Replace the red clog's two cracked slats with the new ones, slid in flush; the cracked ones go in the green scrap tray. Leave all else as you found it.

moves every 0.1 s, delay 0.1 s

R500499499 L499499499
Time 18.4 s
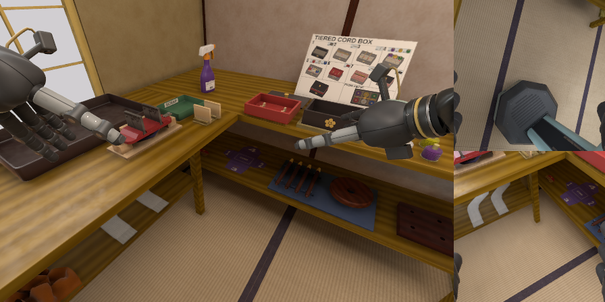C535 R552559347456559567585504553126t500425645i523574647m500574647r477574647e639555273 L445545322542589520587467464126t500576645i523426647m500426647r477426647e381498237

B502498504
B508492514
L500500499 B516483527
B524475540
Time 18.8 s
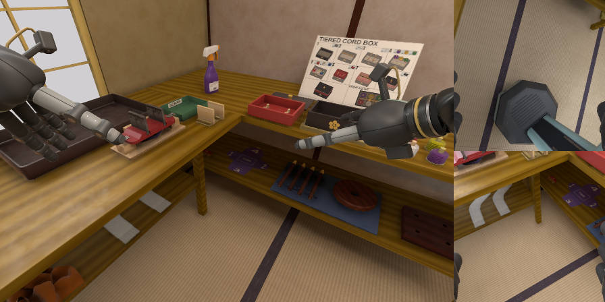C535 R553558347456559568585503553126t500425645i523574647m500574647r477574647e640555272 L445545322542589520587467464126t500576645i523426647m500426647r477426647e381498239

R502502503 B530469550
B536463560
B540460566
B543457572
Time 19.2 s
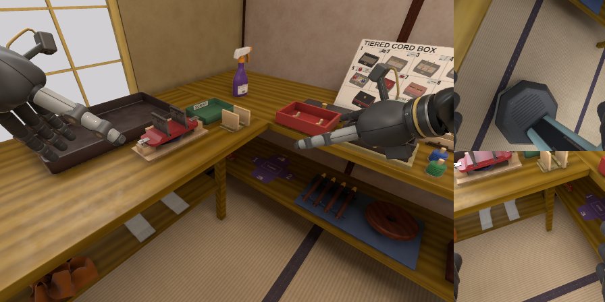C535 R552559347456559567585504553126t500425645i523574647m500574647r477574647e639555268 L445545322541589520587467464126t500576645i523426647m500426647r477426647e380498238

B545456575
B545456575
B542459570
B538462565
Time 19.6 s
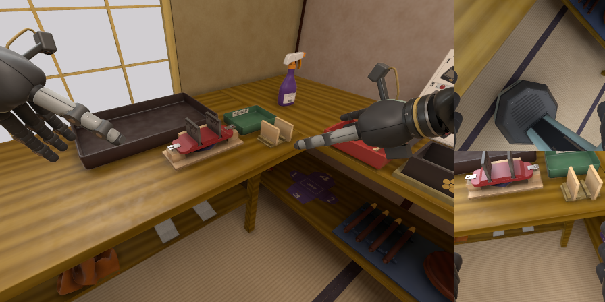C535 R552559347456559567585504553126t500425645i523574647m500574647r477574647e638555267 L445546322541589519587467464126t500576645i523426647m500426647r477426647e379497238

B533467557
B527472546
B521478536
B514486524
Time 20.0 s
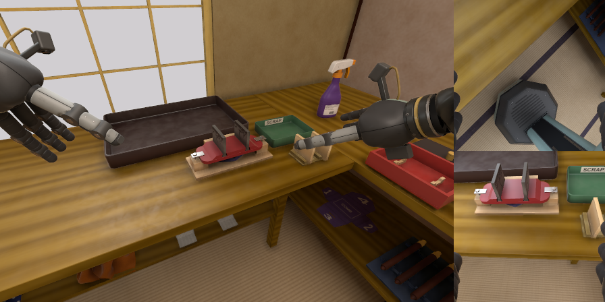C535 R552559346456559567585504553126t500425645i523574647m500574647r477574647e639555269 L445545321542589520587467464126t500576645i523426647m500426647r477426647e380498237

B506494510
hold
hold
hold
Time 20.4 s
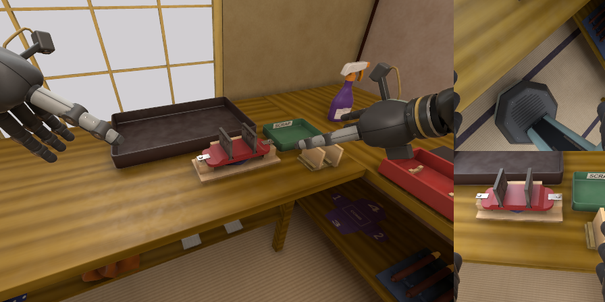C535 R552559346456559567585504553126t500425645i523574647m500574647r477574647e639555273 L445545321542589520587467464126t500576645i523426647m500426647r477426647e381498237

hold
hold
hold
hold
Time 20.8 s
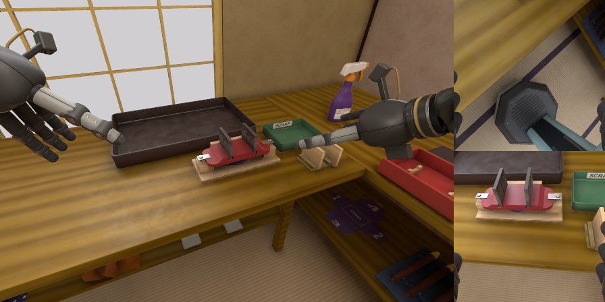C535 R552559347456559567585504553126t500425645i523574647m500574647r477574647e639555273 L445545322541589520587467464126t500576645i523426647m500426647r477426647e381497237

hold
R496500506499501499500t500503500i500497500m500497500r500497500
R491501516497502498500t500506500i500494500m500494500r500494500
R485502527495503496500t500509500i500491500m500491500r500491500
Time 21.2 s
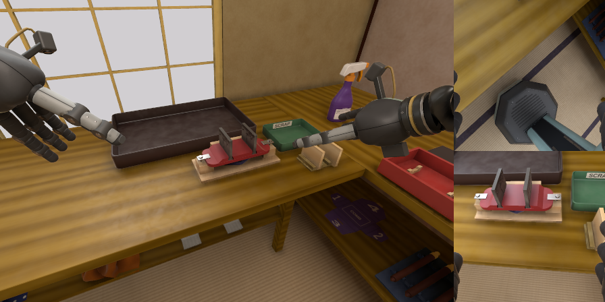C535 R551559349457560567585504552126t500426645i523572647m500572647r477572647e639553274 L445545322541589520587467464126t500576645i523426647m500426647r477426647e381498237

R481502536494505495500t500510500i500490500m500490500r500490500
R478503541493506495500t500510500i500489500m500489500r500489500
R477503543493505495500t500508499i500489499m500489499r500489499e464444531
R478504543494504495500t500506499i500489499m500489499r500489499e460454533
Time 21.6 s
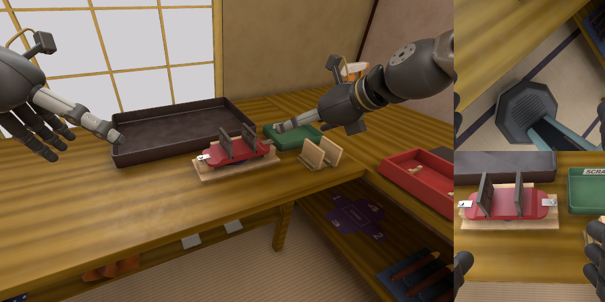C535 R543561365466570563589502545103t500438646i523559647m500559647r477559647e631529282 L445545322541589520587467464126t500576645i523426647m500426647r477426647e381497237

R479505541495504496500t500506500i500489500m500489500r500489500e460465531
R480505539497504497500t500507500i500490500m500490500r500490500e461474529
R482506535498502498500t500508499i500489500m500489500r500489500e465484526
R486505526498501499500t500509500i500489500m500489500r500489500e474490520
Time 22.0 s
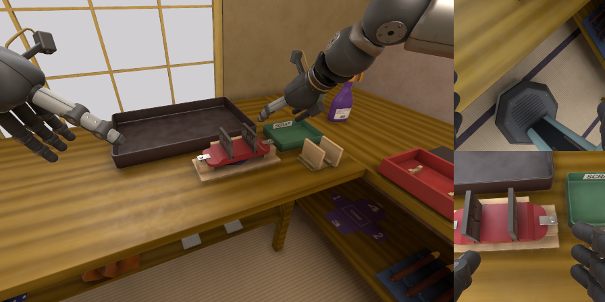C535 R535564383474577559592500540084t500444645i523546646m500546646r477546646e614513295 L445545321541589520587467464126t500576645i523426647m500426647r477426647e381497237

R491503517499501499500t500510500i500488500m500488500r500488500e482495514
R496500508t500510500i500490500m500490500r500490500
Rt500510500i500495500m500495500r500495500
Rt500510500i500496500m500496500r500496500
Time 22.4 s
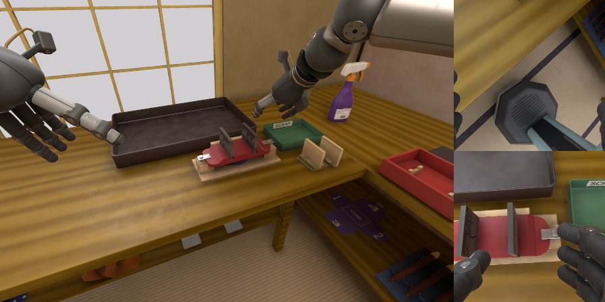C535 R531566390476578557592500539061t500455645i523533646m500533646r477533646e606510301 L445545321542589520587467464126t500576645i523426647m500426647r477426647e381497237

Rt500510500i500498500m500498500r500498500
Rt500502500
Rt500509498i500494499m500494499r500494499
Rt500502500i500499500m500499500r500499500
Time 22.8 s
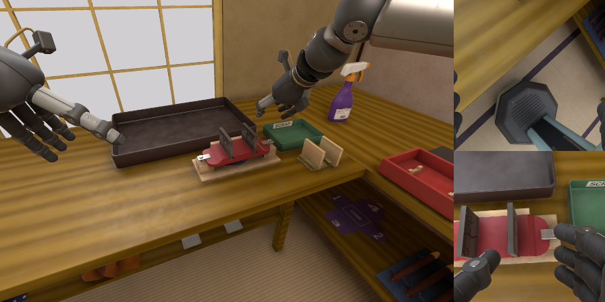C535 R531566390475578558592500539051t500463645i523531647m500531647r477531647e606510301 L445545321542589520587467464126t500576645i523426647m500426647r477426647e381497237

R500499498t500503500i500499500m500499500r500499500
Rt500501501i500502501m500502501r500502501
hold
Rt500501500
Ri500501500m500501500r500501500
R497501500t500504500i500496500m500496500r500496500
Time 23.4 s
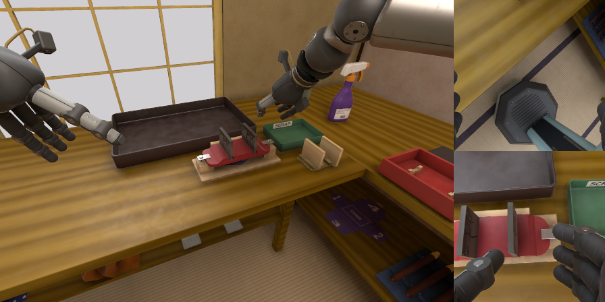C535 R531566390475578558592500539046t500467645i523530647m500530647r477530647e606510301 L445545321542589520587467464126t500576645i523426647m500426647r477426647e381497237

R492506503t500505500i500495500m500495500r500495500
R486513507501500500500t500505500
R479518510t500506499i500497499m500497499r500497499
R479517510501499501500t500502500i500499500m500499500r500499500
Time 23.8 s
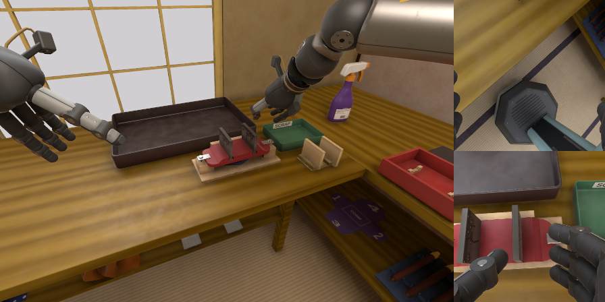C535 R527570392476578558592500539037t500471645i523526647m500526647r477526647e603510304 L445545321542589520587467464126t500576645i523426647m500426647r477426647e381497237

R484513508
R491508504
R497502501
hold
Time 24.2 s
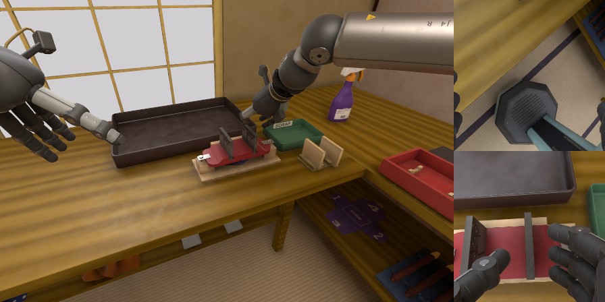C535 R521576396474577558592500540035t500472645i523526647m500526647r477526647e598510308 L445545321542589520587467464126t500576645i523426647m500426647r477426647e381497237

hold
hold
R499508502t500504500i500496500m500496500r500496500
R499518505t500505500i500494500m500494500r500494500
R498526507500501500500t500505500e495512512
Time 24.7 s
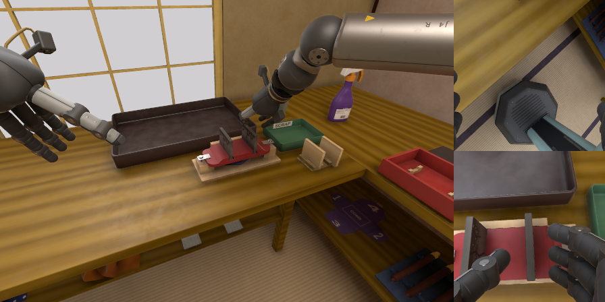C535 R521577396474577558592500540034t500473645i523525647m500525647r477525647e598511309 L445545321542589520587467464126t500576645i523426647m500426647r477426647e381497237

R497528507t500505500i500494500m500494500r500494500e494514513
R498526505t500505500i500494500m500494500r500494500e494512511
R499519503t500505500i500494500m500494500r500494500e496509508
R499509501t500505500i500494500m500494500r500494500
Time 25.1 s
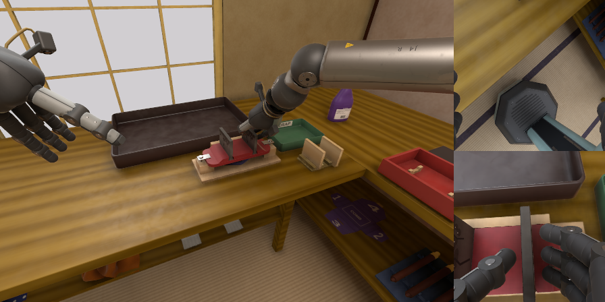C535 R519589399475577558592500539021t500479645i523518647m500518647r477518647e596516313 L445546321542589520587467464126t500576645i523426647m500426647r477426647e381497237

Rt500505500i500494500m500494500r500494500
R500499499t500505500i500494500m500494500r500494500
Rt500505500i500494500m500494500r500494500
Rt500505500i500494500m500494500r500494500
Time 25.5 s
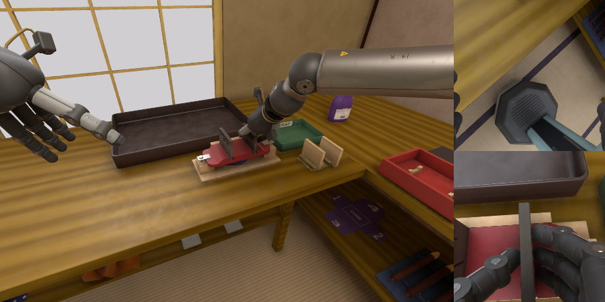C535 R519591400475577558592500539009t500484645i523511647m500511647r477511647e595517314 L445546321542589520587467464126t500576645i523426647m500426647r477426647e381498237

Rt500504499i500497499m500497499r500497499
Rt500513494i500493496m500494496r500494496
Rt500521489i500490494m500490494r500490494
Rt500523487i500488494m500488494r500488494
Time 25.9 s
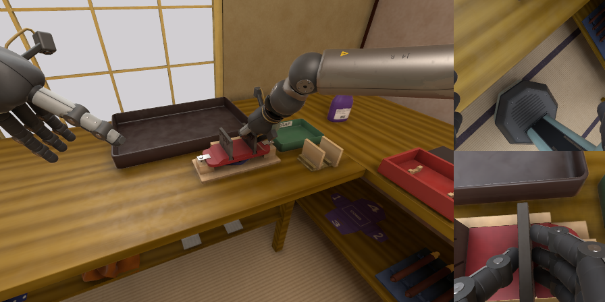C535 R519591400475577558592500539005t500486645i523508647m500509647r477509647e595517314 L445546321542589520587467464126t500576645i523426647m500426647r477426647e381498237

hold
Rt500522489
hold
R500499498500500499500
R501499497497500498500
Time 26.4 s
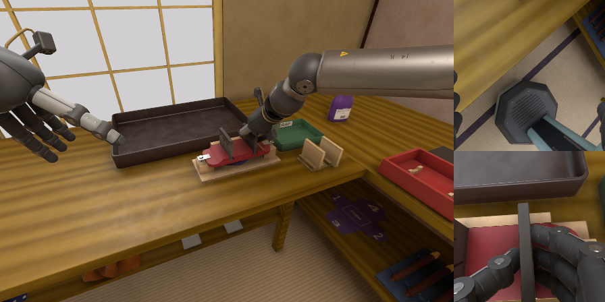C535 R519592400475577558592500539004t500487644i523508646m500508646r477508646e595517314 L445546321542589520587467464126t500576645i523426647m500426647r477426647e381498237

R503498494494500498500
R505498488491500497500
R508499482490500496500
R510499478493500497500
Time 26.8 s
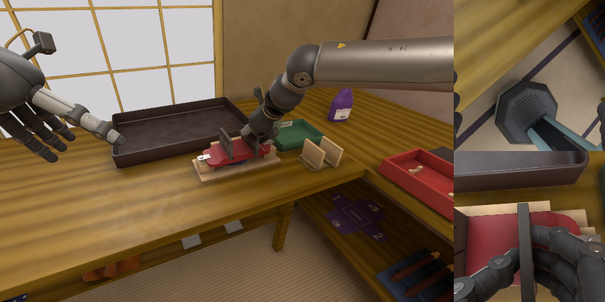C535 R521591396478583551592500539004t500487644i523508646m500508646r477508646e594515314 L445546321542589520587467464126t500576645i523426647m500426647r477426647e381498237

R511500475497500498500
R512500474e515502492
R512501475
R511501474
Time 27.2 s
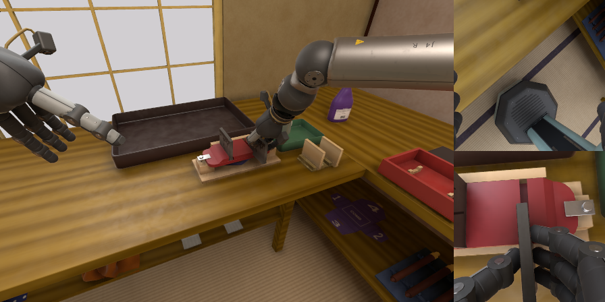C535 R525591386480586548592500539004t500487644i523508646m500508646r477509647e598514310 L445546321542589520587467464126t500576645i523426647m500426647r477426647e381498237

R513500474500500500500
R519493476504500502500
R526483482508501504500
R532476499508502504500e533517477
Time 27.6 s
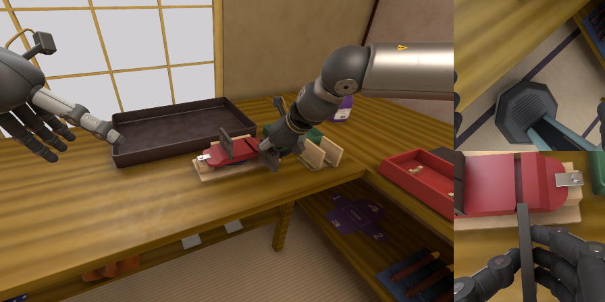C535 R533589376478583552592500539004t500487644i523508646m500508646r477509646e609515303 L445546321542589520587467464126t500576645i523426647m500426647r477426647e381498237

R534475519506503502500e520514486
R533481535504505501500e507507496
R527490543502505500500e496501506
R525495547501506500500e489498512
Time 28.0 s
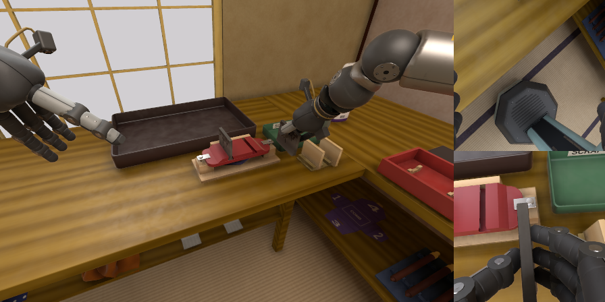C535 R547580387479578559594500533004t500487644i523508646m500508646r477509646e619521296 L445545321541589520587467464126t500576645i523426647m500426647r477426647e381498237

R523497547501506500500e485498516
R523497548501506500500 L500499498
R522498547501505500500
R523498549501505500500
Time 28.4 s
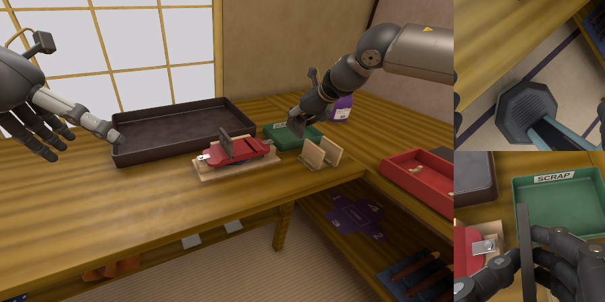C535 R557579408484577561597500525004t500487644i523508646m500508646r477509646e613520302 L445545321541589520587467464126t500576645i523426647m500426647r477426647e381497237

R522499547501506500500
R521503545501506500500
R520509541501504500500
R518518535501503500500
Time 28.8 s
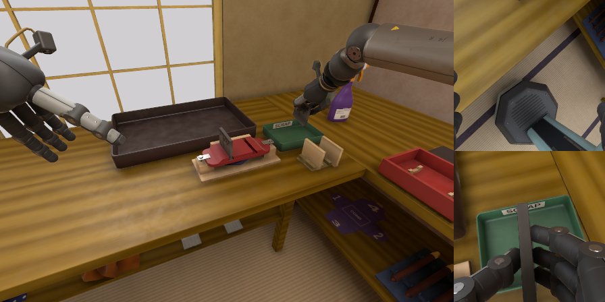C535 R568581429488578562598501518004t500487644i523508646m500508646r477509646e602519311 L445545321541589520587467464126t500576645i523426647m500426647r477426647e381497237

R515524527
R510522518
R507517510
R503508503
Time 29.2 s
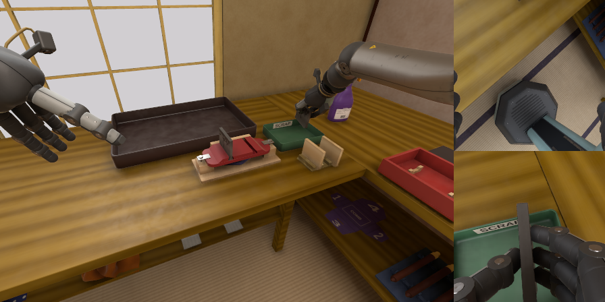C535 R574591440490577562599501516004t500487644i523508646m500508646r477509646e593526319 L445545321541589520587467464126t500576645i523426647m500426647r477426647e381497236

hold
hold
hold
R500499499
hold
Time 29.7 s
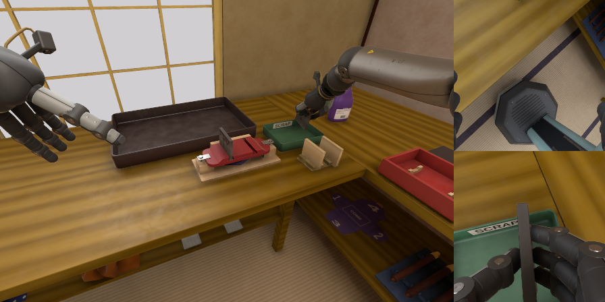C535 R574592441490577563599500516004t500487644i523508646m500508646r477509646e593527320 L445545321542589520587467464126t500576645i523426647m500426647r477426647e381497237

R499503498500500498500
R497511497500500496500
R496518497500500494500
R496522497500500493500
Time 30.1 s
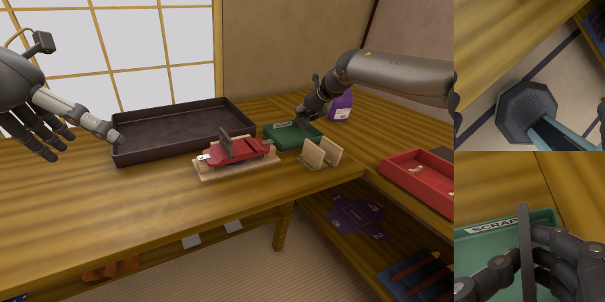C535 R574595441492577563599498516004t500487644i523508646m500508646r477509646e592528321 L445545321542589520587467464126t500576645i523426647m500426647r477426647e381497237

R497520497500500495500
R499514497
R499507498500500499500
R500502498
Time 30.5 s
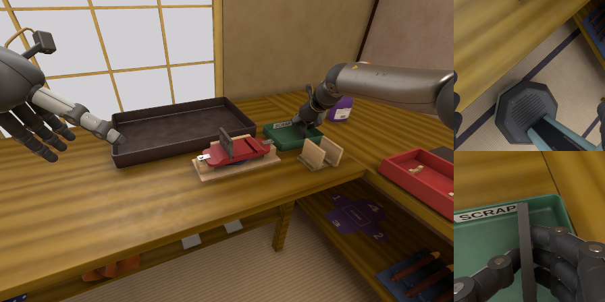C535 R573604440497578562598491516004t500487644i523508646m500508646r477509646e591530322 L445545321542589520587467464126t500576645i523426647m500426647r477426647e381497237

hold
hold
hold
Rt500511495i500494498m500494498r500494498
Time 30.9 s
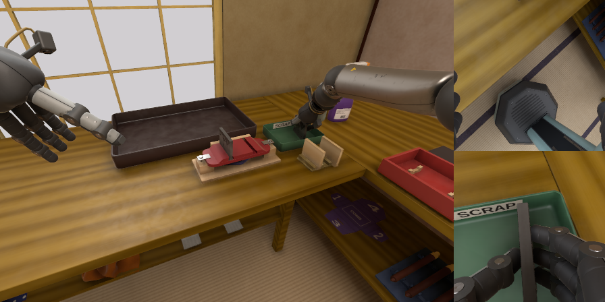C535 R573605440498578562598490516004t500487644i523508646m500508646r477508646e591530322 L445545321542589520587467464126t500576645i523426647m500426647r477426647e381497237

Rt500499500i500499500m500499500r500499500
Ri500501500m500501500r500501500
hold
Rt500500499i500501500m500501500r500501500
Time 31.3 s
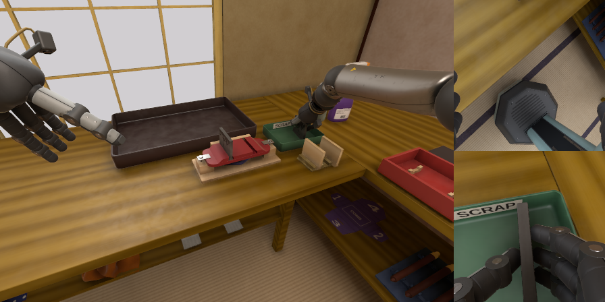C535 R573605440498578562598490516007t500485645i523510647m500510647r477509647e591530322 L445545321542589520587467464126t500576645i523426647m500426647r477426647e381497237

Rt500499500m500501500r500501500
Rt500495499i500505499m500505499r500506499
Rt500490500i500510499m500510500r500510500
Rt500488500i500513500m500513500r500513500
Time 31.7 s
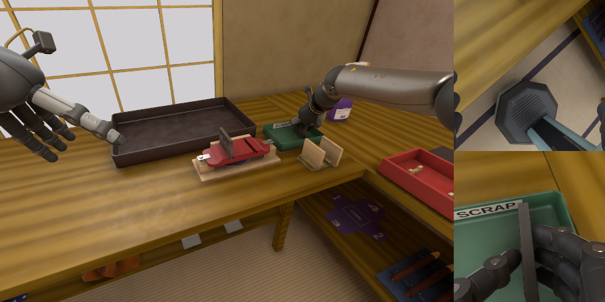C535 R573605440498578562598490516012t500482644i523513647m500512646r477512646e591530322 L445545321542589520587467464126t500576645i523426647m500426647r477426647e381497237

Ri500511500m500511500r500511500
Rt500495500i500507500m500507500r500507500
hold
hold
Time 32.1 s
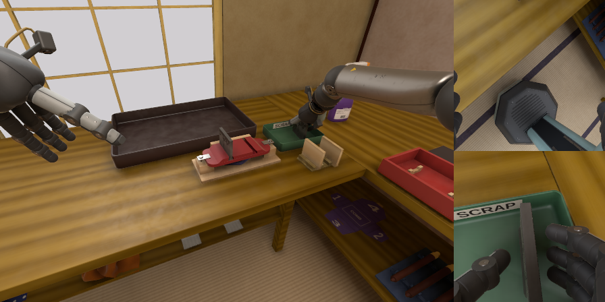C535 R573605440498578562598490516034t500472645i523525646m500524647r477524646e591530322 L445545321542589520587467464126t500576645i523426647m500426647r477426647e381497237

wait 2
R499498499
R499497499
R499495498
R500491497
R501484495
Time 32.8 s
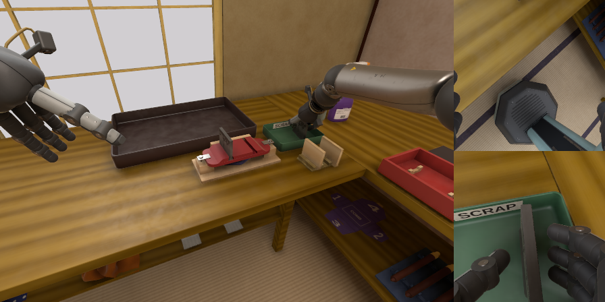C535 R573604440498578562598490516035t500472645i523525646m500525647r477525646e591529322 L445545321542589520587467464126t500576645i523426647m500426647r477426647e381497237

R501475493
R501466490
R497461485
R489464480499499501500e506483488
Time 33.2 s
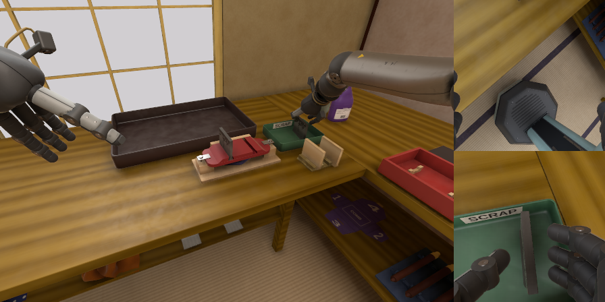C535 R573594437498578563598490516035t500472645i523525646m500525647r477525646e592524319 L445545321542589520587467464126t500576645i523426647m500426647r477426647e381497236

R478472475499497501500e507486489
R468483472500496502500e508488489
R461489469500495502500e506490491
R459492468499495502500e504492492
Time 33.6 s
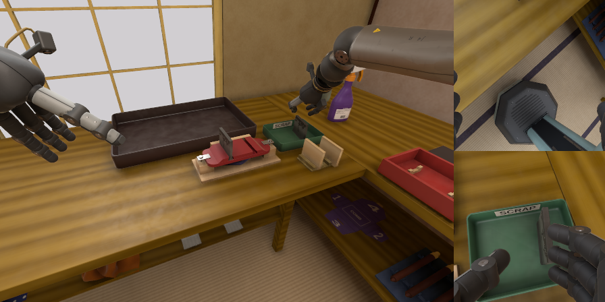C535 R564582428494578562598492520035t500472645i523525646m500525647r477525646e597516313 L445545321542589520587467464126t500576645i523426647m500426647r477426647e381497237

R458491468499495502500e502492493
R459491468499495502500
R459491468500495502500
R459491468500495502500
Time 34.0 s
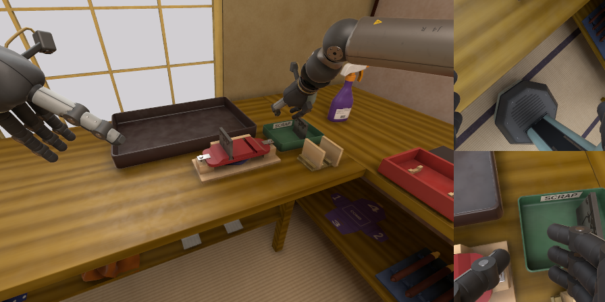C535 R546578414487578561596495527035t500472645i523525646m500525647r477525646e599512309 L445545321542589520587467464126t500576645i523426647m500426647r477426647e381497237

R459491468499495502500e494493499
R458491469499496502500
R459495471499496502500
R457497474500496502500
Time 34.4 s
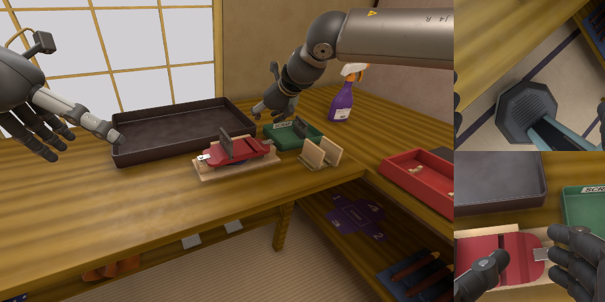C535 R528575400481578560594498533035t500472645i523525646m500525647r477525646e597508308 L445545321542589520587467464126t500576645i523426647m500426647r477426647e381497237

R458500478500497501500e480494507
R461503482500497501500e478497509
R467504487e480497508
R475503491500499501500e484501508
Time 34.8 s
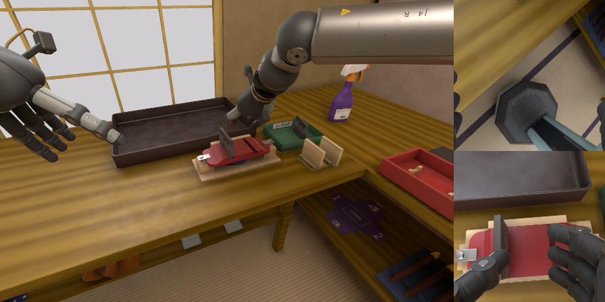C535 R510575391477578559593499538035t500472645i523525646m500525647r477525646e589505309 L445545321542589520587467464126t500576645i523426647m500426647r477426647e381497237

R486502494500499501500e492504507
R494501497e496504505
R500499499
hold
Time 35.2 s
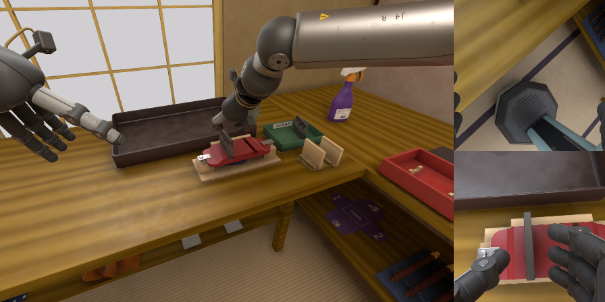C535 R502576388475578558592500539035t500472645i523525646m500525647r477525646e585505312 L445545321542589520587467464126t500576645i523426647m500426647r477426647e381497237

hold
hold
R500505501t500501500i500499500m500498500r500499500
R499512503t500504500i500495500m500495500r500496500
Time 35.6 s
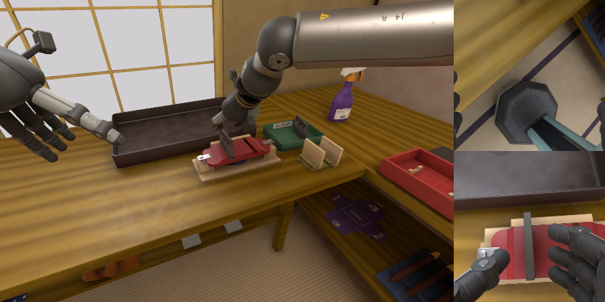C535 R502576388475577558592500539035t500472645i523525646m500525647r477525646e585505312 L445545321542589520587467464126t500576645i523426647m500426647r477426647e381497237

R499519505
R498523506t500504500i500495500m500495500r500496500
R498523505t500504500i500495500m500495500r500496500
R498521504t500504500i500495500m500495500r500496500e495512510
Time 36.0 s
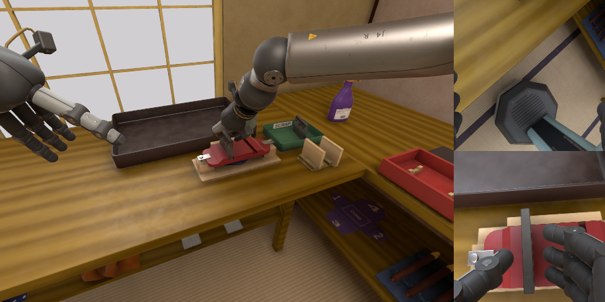C535 R501585391475578558592500539026t500476644i523520646m500520647r477521646e583508315 L445545321542589520587467464126t500576645i523426647m500426647r477426647e381497237

R499516503t500504500i500495500m500495500r500496500e496511508
R499512502t500504500i500495500m500495500r500496500e496508506
R500506500t500504500i500495500m500495500r500496500e497504504
Rt500504500i500495500m500495500r500496500e498502502
